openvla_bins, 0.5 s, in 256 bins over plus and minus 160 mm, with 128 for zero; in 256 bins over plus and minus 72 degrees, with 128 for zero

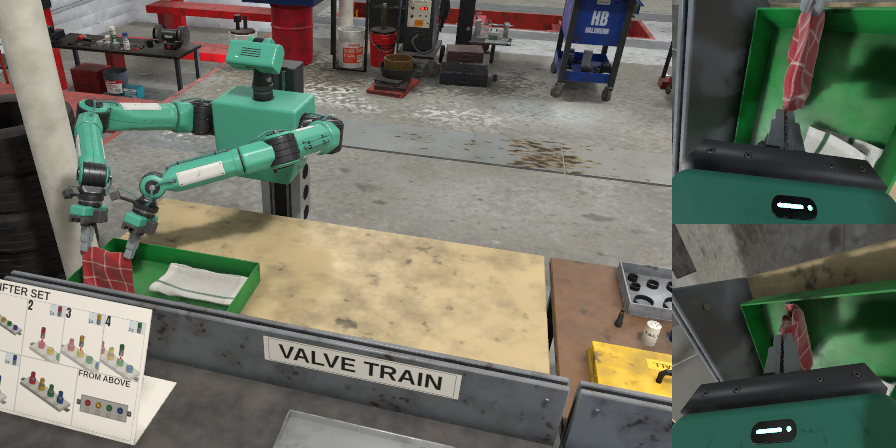R -718 66 1699, -14 99 8, 24 -5 97, 2. L -583 84 1669, -36 92 12, 16 -7 99, 3. Base. Camera 1094, 1 -86 -52

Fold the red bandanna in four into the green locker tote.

142 139 195 139 130 125 0 142 139 195 139 131 124 0 128 128 128
